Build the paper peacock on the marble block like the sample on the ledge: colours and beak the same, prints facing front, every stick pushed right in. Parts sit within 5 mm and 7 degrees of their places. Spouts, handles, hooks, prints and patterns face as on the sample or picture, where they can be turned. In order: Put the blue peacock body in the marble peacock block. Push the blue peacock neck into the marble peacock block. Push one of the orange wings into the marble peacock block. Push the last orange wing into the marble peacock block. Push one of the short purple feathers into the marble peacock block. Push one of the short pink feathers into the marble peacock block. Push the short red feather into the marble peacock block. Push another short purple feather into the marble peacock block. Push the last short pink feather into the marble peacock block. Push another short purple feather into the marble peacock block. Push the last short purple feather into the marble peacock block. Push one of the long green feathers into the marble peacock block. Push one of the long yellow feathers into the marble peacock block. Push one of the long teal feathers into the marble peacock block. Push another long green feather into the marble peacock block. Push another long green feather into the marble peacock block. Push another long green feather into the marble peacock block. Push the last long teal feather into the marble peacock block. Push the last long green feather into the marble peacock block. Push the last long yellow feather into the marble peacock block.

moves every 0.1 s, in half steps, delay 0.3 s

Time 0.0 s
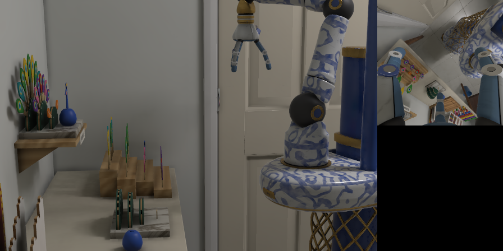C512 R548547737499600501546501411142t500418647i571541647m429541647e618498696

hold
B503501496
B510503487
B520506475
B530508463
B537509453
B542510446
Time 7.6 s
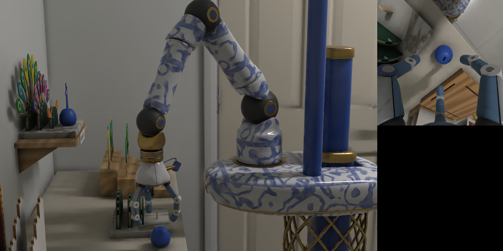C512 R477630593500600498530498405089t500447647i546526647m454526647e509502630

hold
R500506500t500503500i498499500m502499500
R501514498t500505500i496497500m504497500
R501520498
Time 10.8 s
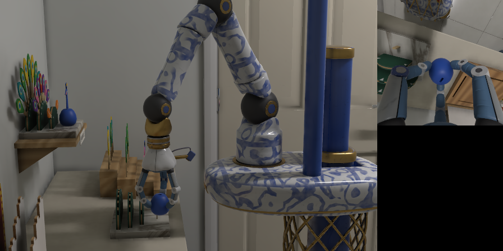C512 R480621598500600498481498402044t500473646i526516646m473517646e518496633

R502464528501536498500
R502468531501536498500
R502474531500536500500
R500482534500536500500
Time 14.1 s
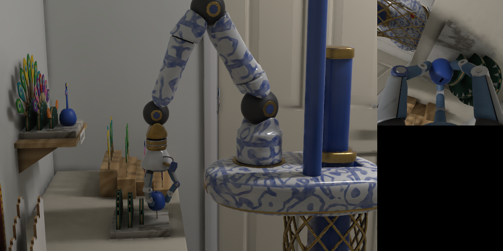C512 R475633631498600499400498493044t500473646i526516646m473516646e513497639

R500514500
R500514500
R498514499
R498514499
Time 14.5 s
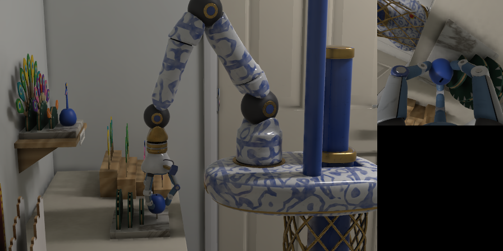C512 R475635631498600498400498493044t500473646i526516646m473516646e511498638

R500514500
R500514500
R498514499
R498514499
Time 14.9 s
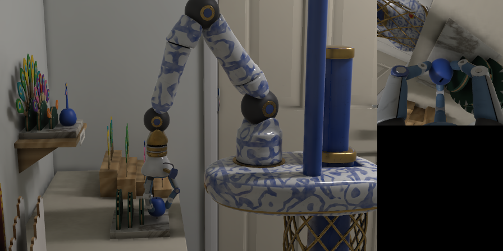C512 R475637631498600498400498493044t500473646i526516646m473516646e509500638

R498512499
R500500500
hold
hold
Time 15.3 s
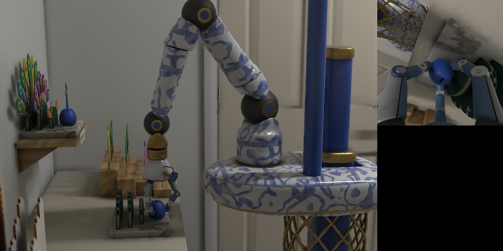C512 R475639631498600498400498493044t500473646i526516646m473516646e507501638

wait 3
Rt500530484i463477474m538477474
Rt500515494i480488491m521488491
R500500500t500499500i499500500m500500501
Ri500501500m499500500
R500500500t500499500i501501500m499501500
Rt500499500i501501500m499500500
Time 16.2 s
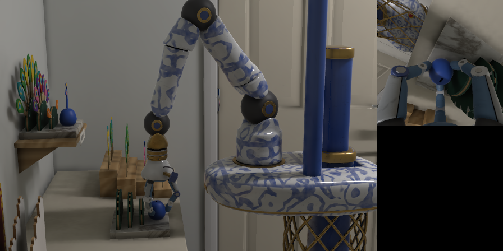C512 R475639631498600499400498493045t500472646i526516646m473516646e507501638

Rt500498500i502501500m498501500
Rt500491500i507503500m494503500
Rt500489500m493504500
Rt500492500i505502500m496502500
Rt500497500i502500500m499500500
R500498500m501499500
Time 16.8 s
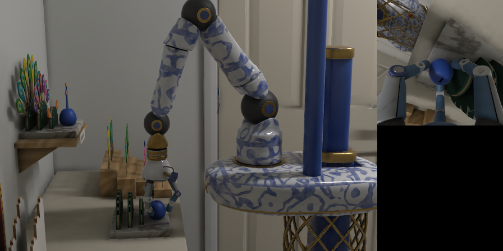C512 R475639631498600498400498493054t500467646i530519646m469518646e507501638

hold
R500486500
R500468500
R500452507
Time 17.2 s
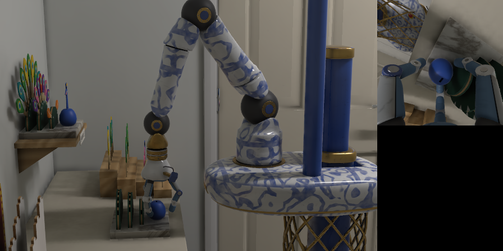C512 R475639631498600498400498493065t500460646i535520646m465520646e507501638

R500444517
R497444539
R493444566
R489448585
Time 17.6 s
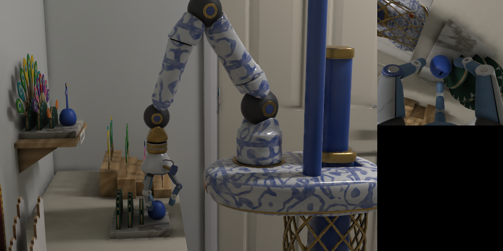C512 R475633631498600498400498493064t500460646i535520646m465520646e512497639

R487456594500500497500
R485466600
R486472603
R488476604
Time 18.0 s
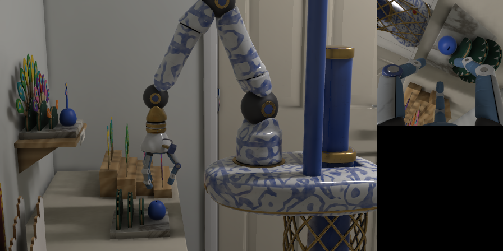C512 R474621644498600498400498493064t500460646i535520646m465520646e522491648

R486480603
R485486604
R485490604503498500500
R485492604
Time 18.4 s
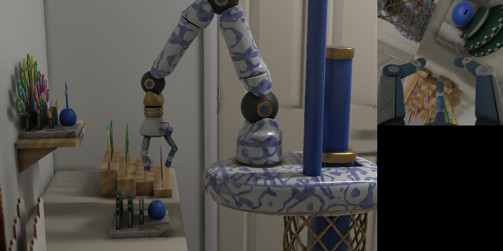C512 R471614667499600497400499493064t500460646i535520646m465520646e524490656

R485494604
R483496603
R482496605
R480498604
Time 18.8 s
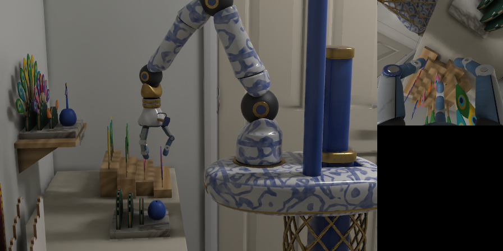C512 R468611690499600498400499492064t500460646i535520646m465520646e520492663

R480502604503500500500
R478502604
R476502603
R476502603
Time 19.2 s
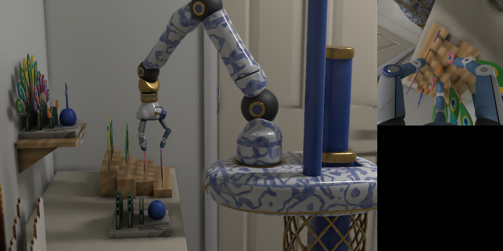C512 R464611713499600498400499492064t500460646i535520646m465520646e512496672

R475502605
R475502600
R475502595503498500500e470556552
R479500578e474552543
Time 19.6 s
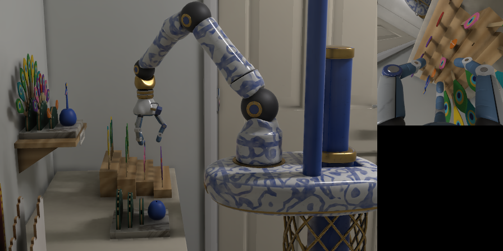C512 R460611736500600499400500492064t500460646i535520646m465520646e504505684

R483500554502500501500
R491500530
hold
hold
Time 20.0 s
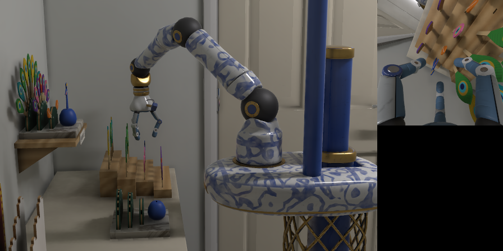C512 R455612756501600499400501491064t500460646i535520646m465520646e498517696

hold
R500500500
R499502502t500504500i496498500m504498500
R500506503
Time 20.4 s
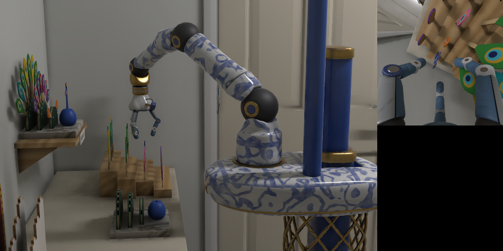C512 R454612760500600499400500491064t500460646i535520646m465520646e498520699

R502510504i496498500m504498500
R504512505t500504500i496498500m504498500
R501514506t500504500i496498500m504498500
R501516506i496498500m504498500
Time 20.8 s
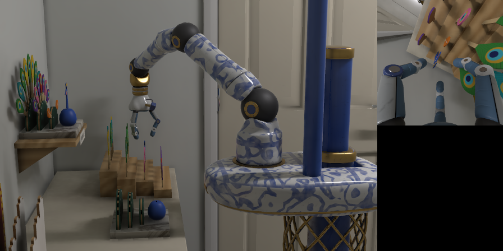C512 R453612760500600500400500491059t500462646i532519646m467519646e497520699

R502516504t500504500i496498500m504498500
R503516502t500504500i496498500m504498500
R502518501i496498500m504498500
R502518501t500504500i496498500m504498500
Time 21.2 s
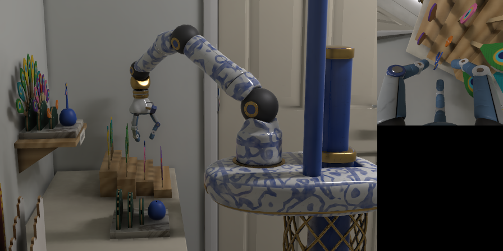C512 R454615761500600500400500491050t500467646i528516646m472517646e497522700

R502518501i496498500m504498500
R500518500t500504500i496498500m504497500
R500518500t500504500i496498500m504497500
R500516500i496498500m504497500
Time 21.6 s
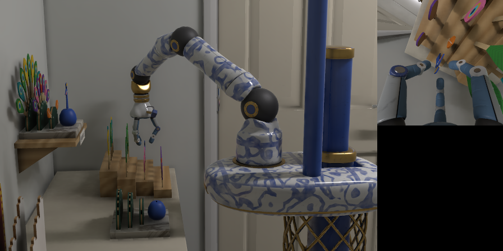C512 R454619762500600500400500491041t500471646i524514646m476514646e496523701

R500514500t500504500i496497500m504498500
R500512500i496497500m504498500
R500510500t500504500i496497500m504498500
R500508500t500504500i496498500m504498500
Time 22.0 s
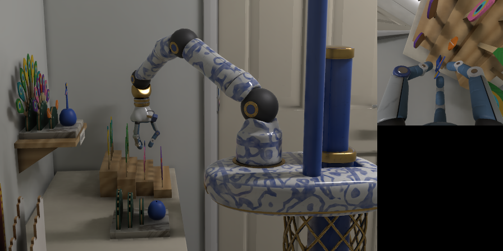C512 R454623762500600500400500491031t500475646i520512646m480511646e496525702

R500506500i496498500m504498500
R501504498t500504500i496498500m504498500
R503502500t500504500i496498500m504497500
Rt500504501i496497500m504497500
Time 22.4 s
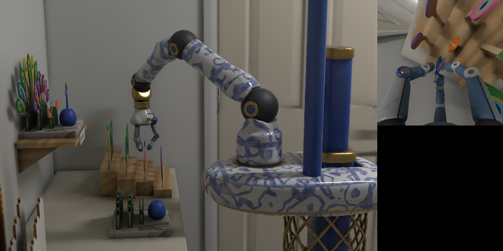C512 R454626762500600500400500491021t500480646i515509646m485509646e495526702

Rt500504501i496497500m504497500
Rt500504500i496497500m504498500
Rt500505500i496498500m505498500
R503498500t500506500i495498500m505497500
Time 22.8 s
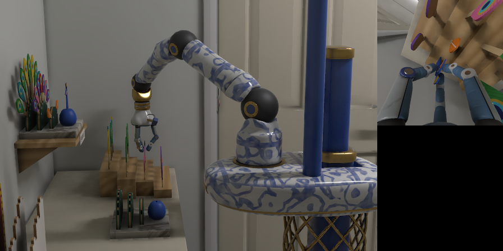C512 R455626762500600500400500491012t500484646i511507647m489506647e495526702

R503484500t500501499i498499499m501499499
R500468500t500513492i483490488m516490488
R502460497t500524483i470482472m529482472
R508458489t500531476i464479461m536479461
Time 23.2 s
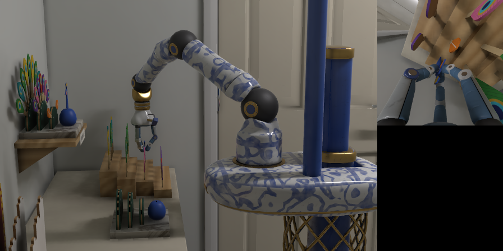C512 R455626762500600500400500491004t500488647i507505647m493505647e495526702

R517454466
R527454441t500530478m535480463
R534458421t500529479
R532464410
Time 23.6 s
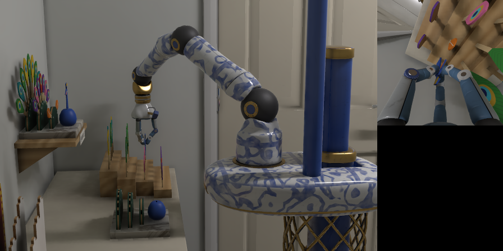C512 R456619761500600500400500491000t500490645i505503645m495503645e498521700

R528470402
R523476399497500500500
R520480396
R517484397
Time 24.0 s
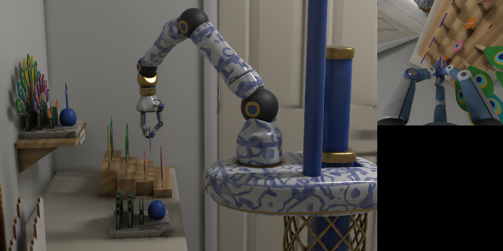C512 R462610745500600500400500491000t500491645i505503645m495503645e505507688

R514488394
R512490393
R509492394
R508494395
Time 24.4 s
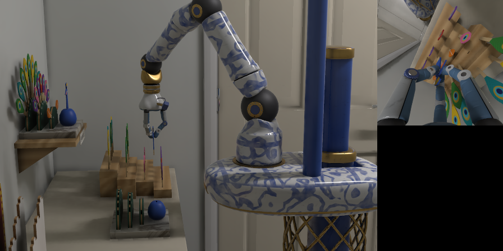C512 R466605723499600500400499491000t500491645i505503645m495503645e514496675

R508498395
R506498394
R505500393
R505502396
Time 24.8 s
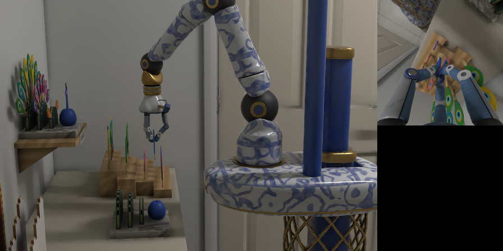C512 R468603700499600500400499491000t500491645i505503645m495503645e523491666

R505502396
R505502396
R508504395
R508508395
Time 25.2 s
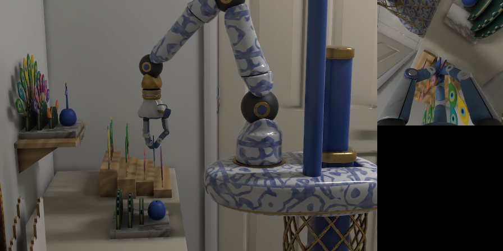C512 R469603676499600500400499491000t500491645i505503645m495503645e530488660

R510510397497500500500
R510510399
R515514410
R515516427
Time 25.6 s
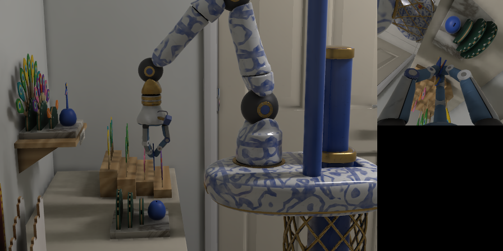C512 R471605653499600499400499491000t500491645i505503645m495503645e532488655

R510518455
R504518481
R501512496
hold
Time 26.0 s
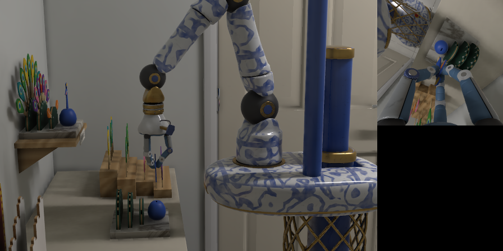C512 R474608634499600499400499491000t500491645i505503645m495503645e531488650

hold
hold
R497508500499502502500
R497518500
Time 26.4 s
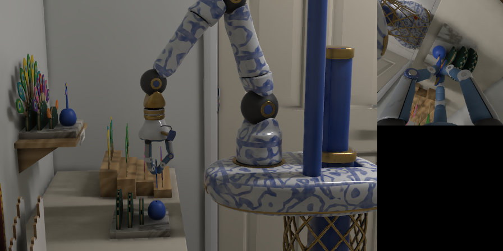C512 R474610631499600498400499491000t500491645i505503645m495503645e529489649

R497522500
R497522500500500503500
R497520500
R500520500
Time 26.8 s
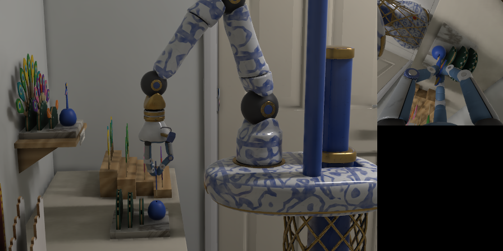C512 R474612631498600498400498492000t500491645i505503645m495503645e528489649

R500518500e485506487
R500522500i466479464
R500528500
R500532500
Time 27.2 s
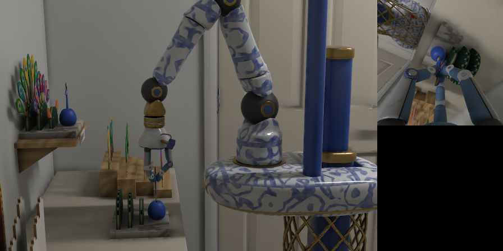C512 R474616631497600498400497492000t500491645i504503645m495503645e525490648

R500528500m534479464
R500518500t500525481i467484467m530479466
hold
Rt500499503i499504503m496497503
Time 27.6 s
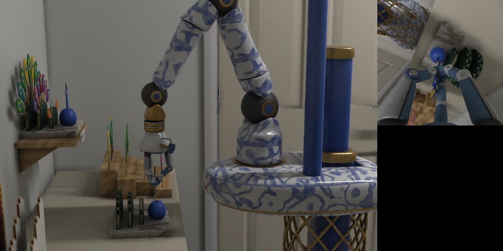C512 R473620631497600498400497492000t500494643i504499643m500504644e521492645

R500500500
hold
Rt500505500
Rt500504498i493499497m505494497
